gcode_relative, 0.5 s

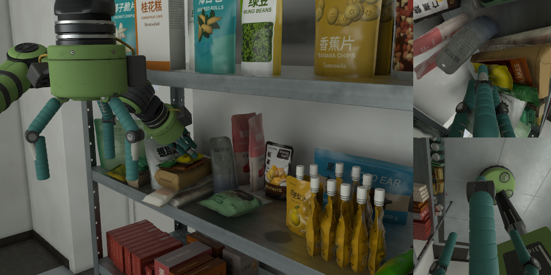R 413 3 237, 0 0 -100, 0 -100 0, 102. L 469 547 125, 43 59 -68, -34 -59 -73, 21. Camera 572 -457 379, -6 98 -21, 100 6 -1

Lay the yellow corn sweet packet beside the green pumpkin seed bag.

T2 G91 G1 X-19.0 Y-25.2 Z16.4 A0.0 B0.0 C0.0 S21.2
